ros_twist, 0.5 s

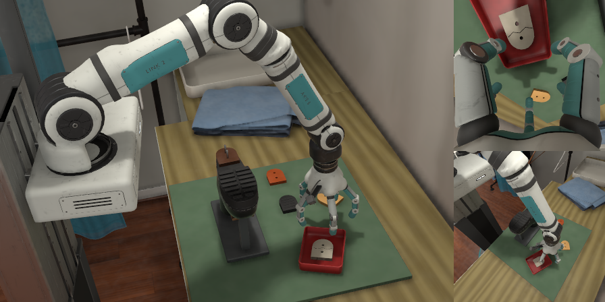R 591 166 886, -1 -1 -100, -6 100 0, 119, tips 0 -70 146, 63 -21 147, 39 54 147, -39 53 147, -63 -21 146. Base. Camera 346 -1036 1988, 1 81 -59, 99 -8 -9

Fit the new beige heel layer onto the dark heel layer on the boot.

twist: {linear: {x: 0.044, y: 0.133, z: 0.000}, angular: {x: 0.00, y: 0.00, z: 0.67}}
gripper: {position: 0.086}
thumb: {thumb_x: 0.000, thumb_y: 0.025, thumb_z: 0.000}
index: {index_x: -0.026, index_y: 0.007, index_z: 0.000}
middle: {middle_x: -0.016, middle_y: -0.021, middle_z: 0.000}
ring: {ring_x: 0.016, ring_y: -0.020, ring_z: 0.000}
little: {little_x: 0.026, little_y: 0.009, little_z: 0.000}
cmd_vel: {linear: {x: 0.000, y: 0.000}, angular: {z: 0.000}}
